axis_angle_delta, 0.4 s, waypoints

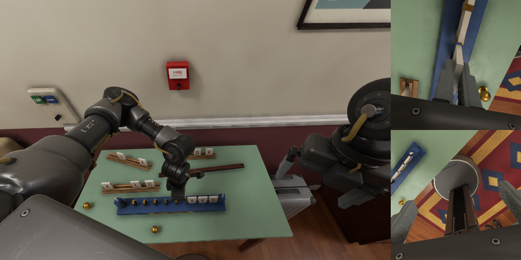R 362 -151 469, 0 0 -100, -18 -98 0, 110. L 369 179 129, 0 0 -100, -93 -37 0, 7. Head 20 45. Camera 146 28 788, 66 24 -71, 34 -94 0

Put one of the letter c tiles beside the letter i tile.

right position: -0.1 0.0 0.0; rotation: 0.20 -0.08 0.98 0.5
left position: -0.1 0.0 -0.5; rotation: -0.08 0.99 -0.09 0.4; gripper: 0.0
head: -0.3 0.4
